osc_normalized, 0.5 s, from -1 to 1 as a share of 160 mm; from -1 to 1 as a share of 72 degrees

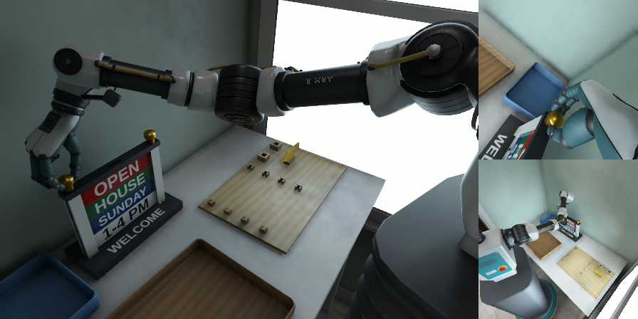R 448 -632 259, 0 0 -100, 92 40 0, 22, tips 15 28 124, 24 65 125, 6 65 125, -10 43 56, -20 38 54. Base. Camera 478 -3 698, -49 -65 -58, -81 58 3

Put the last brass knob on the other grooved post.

[-0.003, -0.001, 0.000, -0.001, 0.001, -0.100, 0.86, 0.000, 0.000, 0.000, 0.000, 0.000, 0.000, 0.000, 0.000, 0.000, 0.000, 0.000, 0.000, 0.000, 0.000, 0.000, 0.000, 0.000, 0.000]
